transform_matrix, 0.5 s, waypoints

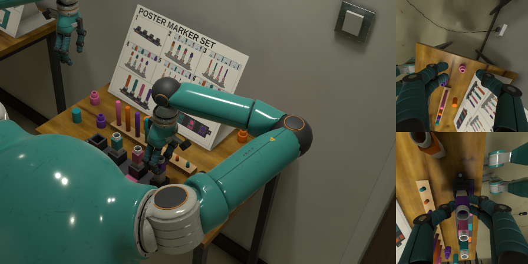R 372 -42 99, -3 3 -100, -99 15 4, 19, tips 0 -18 146, 12 18 146, -12 18 146. L 566 384 172, 0 0 -100, 100 8 0, 51, tips 0 35 145, 12 -33 147, -12 -34 147. Base. Camera -436 -502 1069, 67 30 -67, 47 -88 7
right matrix: -0.156 -0.987 -0.034 0.372 -0.988 0.155 0.029 -0.042 -0.023 0.038 -0.999 0.099; gripper: 0.019; thumb: 0.000 -0.018 0.146; index: 0.012 0.018 0.146; middle: -0.012 0.018 0.146
left matrix: -0.084 0.996 0.003 0.566 0.996 0.084 0.004 0.384 0.003 0.003 -1.000 0.172; gripper: 0.051; thumb: 0.000 0.035 0.145; index: 0.012 -0.033 0.147; middle: -0.012 -0.034 0.147
base: 0.000 0.000 0.000

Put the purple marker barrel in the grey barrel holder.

right matrix: -0.156 -0.987 -0.033 0.372 -0.988 0.155 0.030 -0.042 -0.024 0.037 -0.999 0.087; gripper: 0.004; thumb: 0.000 -0.005 0.141; index: 0.012 0.008 0.142; middle: -0.012 0.008 0.143
left thumb: 0.000 0.034 0.145; index: 0.012 -0.034 0.147
